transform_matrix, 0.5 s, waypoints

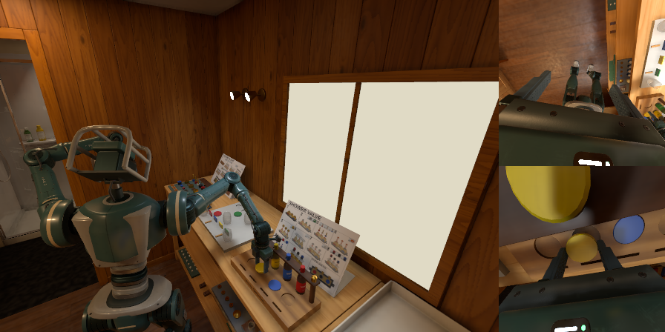R 29 -559 78, 0 0 -100, -91 -42 0, 56. L 400 116 435, 0 0 -100, 0 -100 0, 110. Base. Camera -795 -366 893, 93 -15 -34, -16 -99 0
right matrix: 0.420 -0.908 0.003 0.029 -0.908 -0.420 -0.002 -0.559 0.003 -0.002 -1.000 0.078; gripper: 0.056
left matrix: 1.000 0.001 0.000 0.400 0.001 -1.000 -0.001 0.116 0.000 0.001 -1.000 0.435; gripper: 0.110
base: 0.000 0.000 0.000

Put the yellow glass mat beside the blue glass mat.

right matrix: 0.424 -0.906 -0.003 0.021 -0.906 -0.424 -0.004 -0.568 0.002 0.005 -1.000 0.069; gripper: 0.046
